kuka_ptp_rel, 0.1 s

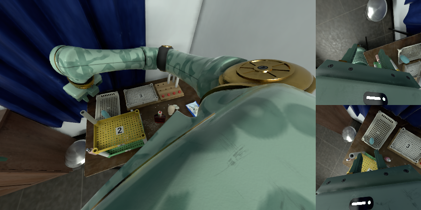R joints 71 25 -68 108 91 -116 99, 493 -62 346, 41 10 -91, 23 -97 0, 35. L joints 61 50 -56 89 106 -113 -82, 512 329 278, 8 -4 -100, 48 -87 7, 63. Torso joints 429. Base. Head -47 57. Camera 86 -51 703, 37 -40 -84, -74 -68 0

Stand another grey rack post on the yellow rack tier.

R: PTP_REL {A1 -1.49, A2 4.28, A3 2.21, A4 1.68, A5 0.37, A6 0.94, A7 -2.83}
L: PTP_REL {A1 -0.18, A2 -0.07, A3 0.03, A4 -0.15, A5 -0.21, A6 0.19, A7 -0.21}
SET_torso({t1 1.2})
